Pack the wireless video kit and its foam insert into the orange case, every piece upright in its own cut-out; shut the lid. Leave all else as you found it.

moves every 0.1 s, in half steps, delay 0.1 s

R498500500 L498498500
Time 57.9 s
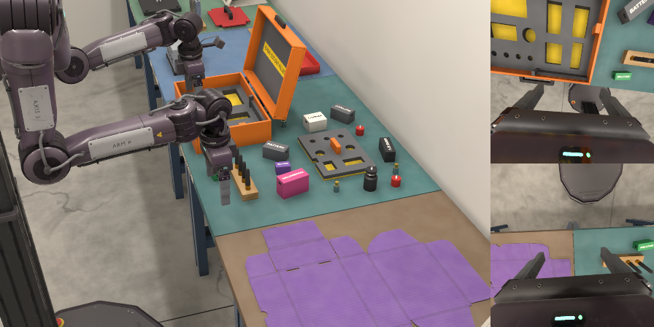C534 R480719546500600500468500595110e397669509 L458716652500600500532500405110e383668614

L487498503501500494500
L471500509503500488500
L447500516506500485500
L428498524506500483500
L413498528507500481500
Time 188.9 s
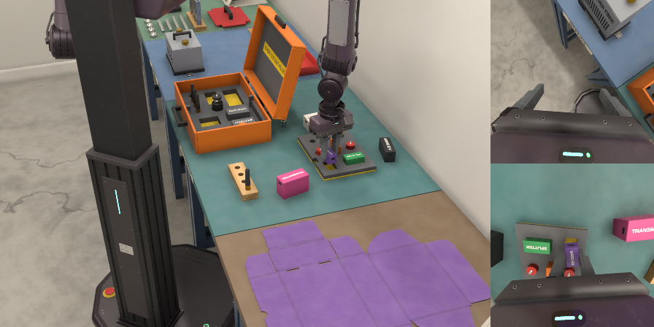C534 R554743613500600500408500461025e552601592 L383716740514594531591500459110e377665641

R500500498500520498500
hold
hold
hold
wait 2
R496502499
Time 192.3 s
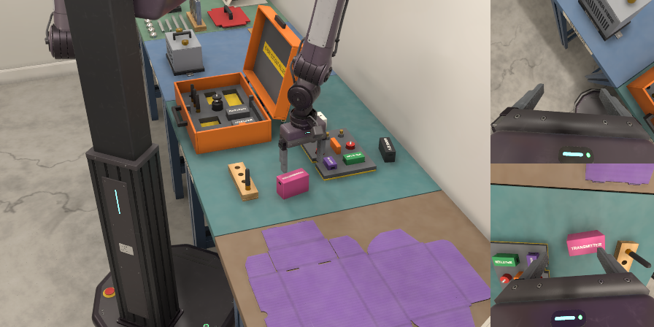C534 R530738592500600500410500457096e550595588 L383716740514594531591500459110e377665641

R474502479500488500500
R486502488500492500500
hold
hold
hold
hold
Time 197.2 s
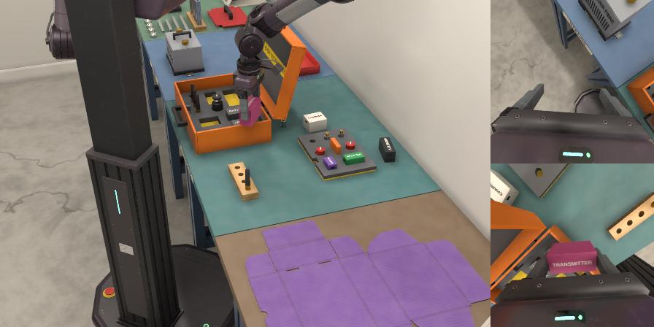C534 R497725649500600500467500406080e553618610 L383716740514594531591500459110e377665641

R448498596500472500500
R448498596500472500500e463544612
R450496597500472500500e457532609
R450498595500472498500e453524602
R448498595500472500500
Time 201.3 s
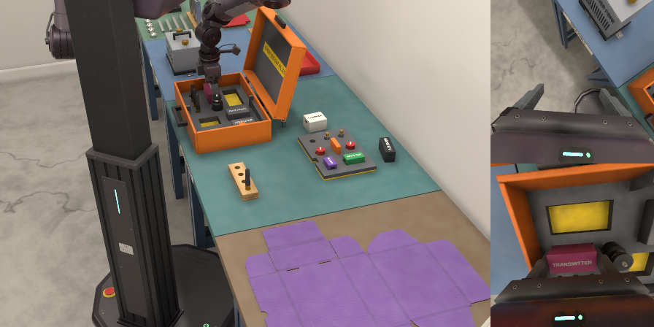C534 R466746711500600500528500404080e517642668 L382716740514594531591500459110e378665641

hold
L500498498
R500498498500500500500
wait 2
R499480498
R500458498
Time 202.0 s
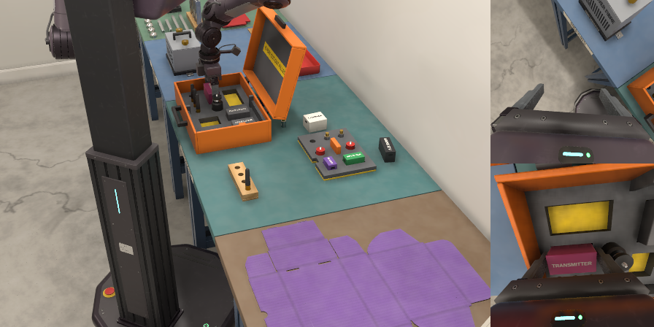C534 R466746711500600500528500404090e517642668 L382716741514594531591500459110e378665641

R503436497
R503424488500500500460e528472505
R511440455500500500460e540476487
R520464418498498500460
R525484397498498500460
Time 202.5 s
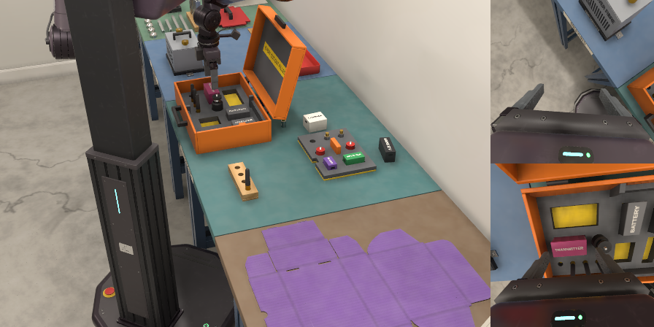C534 R468730704500600500528500404077e528636664 L382716741514594531591500459110e378665641

R526494393500500500460
R526500391500500500473
R525500395
R525500395500498500500
R525500395
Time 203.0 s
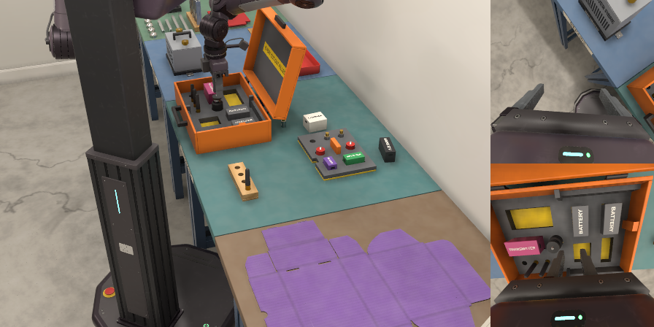C534 R475729676500600500529500404028e541635645 L383716740514594531591500459110e378665641

R525500395
R523500395
R523500395e533464422
R523500395500498500500
R524500399
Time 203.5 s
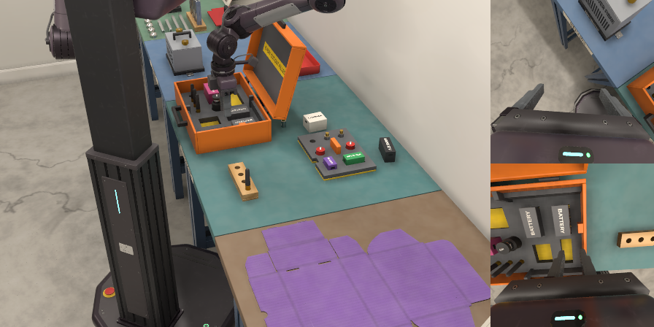C534 R482729647500600500529500404028e551626622 L383716740514594531591500459110e378665642

R523500396
R523500395e507444403
R523500396e499446403
R523500396500498500500e490452413
R524498399e490454432
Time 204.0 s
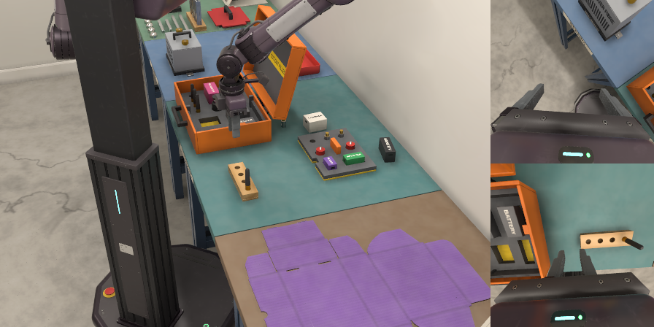C534 R488729621500600500530500405028e552615602 L383716740514594531591500459110e378665642

R526498401e492460455
R525500405502498500500e494470474
R521500413e496478483
R515502428e497490489
R510504449500498498500e494500490
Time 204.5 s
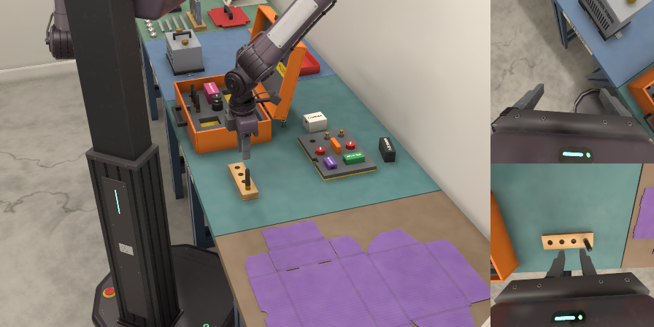C534 R495729594500600500531500405028e550605590 L383716740514594531591500459110e378665642

R506506468
R500504484500500500500
R499502498
hold
hold
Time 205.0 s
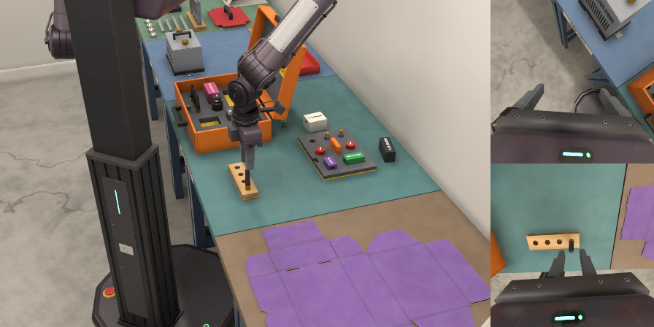C534 R497730586500600500532500405028e550605589 L383716740514594531591500459110e377665641

hold
hold
R496500501
hold
R496500501
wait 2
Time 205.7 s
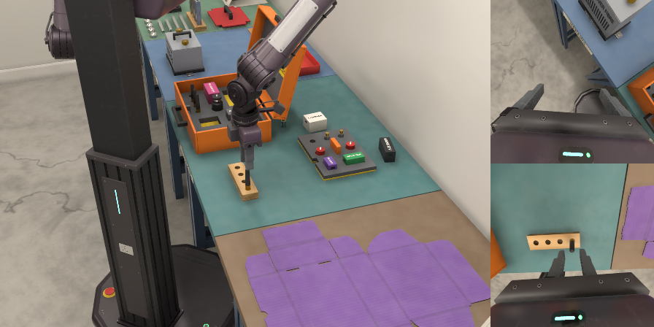C534 R496730587500600500532500405028e550605589 L383716740514594531591500459110e377665641

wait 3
R500508500
R500518500
R500530502
R498538501
R498542501
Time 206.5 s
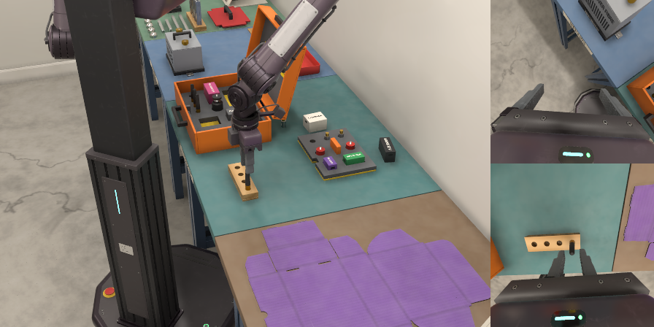C534 R496734587500600500532500405028e549609589 L383716740514594531591500459110e377665641

R498540500
R499532498
R498524500
R498512500
R498504500
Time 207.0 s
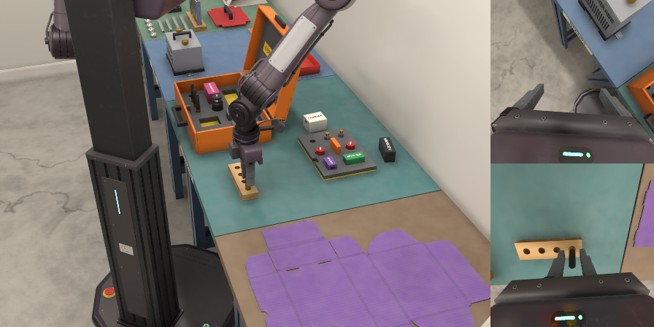C534 R496744587500600500532500405028e548617591 L383716740514594531591500459110e377665641

hold
R498498500500500500472
R498498500
hold
hold
hold
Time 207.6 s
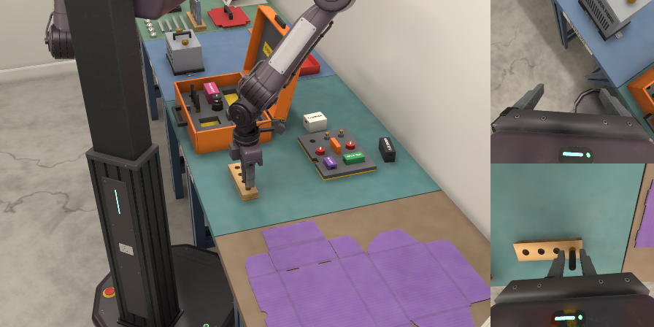C534 R496745587500600500532500405019e548618591 L383716740514594531591500459110e377665641

hold
hold
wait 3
R498480500
R498458500
R495438505
